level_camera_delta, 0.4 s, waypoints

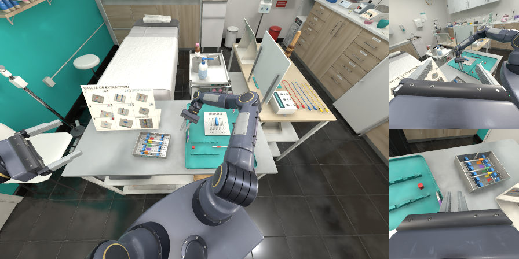R -70 711 490, -46 65 -61, -88 -27 39, 15. L -379 350 211, 68 16 71, 66 27 -70, 110. Base. Head -32 55. Camera 787, 0 82 57, 100 0 0

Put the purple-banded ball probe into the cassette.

R552509538502460508500 L500500500500500500500 B500500500
